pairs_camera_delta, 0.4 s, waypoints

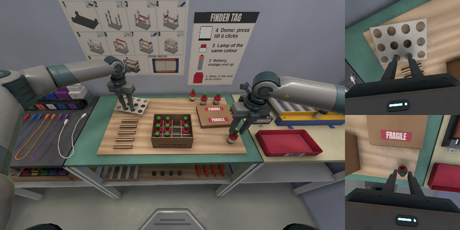R 300 76 621, 0 67 74, 100 0 0, 38. L -265 -50 790, 0 67 75, 98 16 -15, 38. Base. Head 0 48. Camera 613, 0 -67 -74

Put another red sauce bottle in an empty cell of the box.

R: position x=+0 y=+0 z=+0 rotation rx=+0.1 ry=+0.1 rz=+0.0 grip=-23 | L: position x=+0 y=+0 z=+0 | base forward=+0 left=+0 turn_left=+0.0
